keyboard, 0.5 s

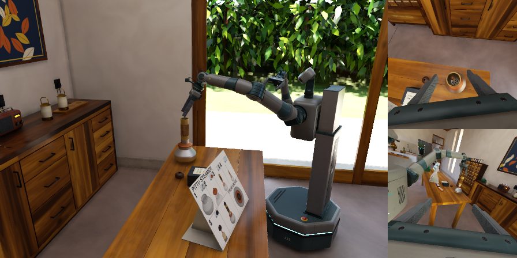R 628 514 2476, -62 26 -74, -78 -12 62, 128. L -68 546 1859, -50 87 -5, -10 0 100, 92. Base. Camera 890, 0 34 94, 100 1 0

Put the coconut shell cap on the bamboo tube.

R> d1 L> a9 r38 s80 q5
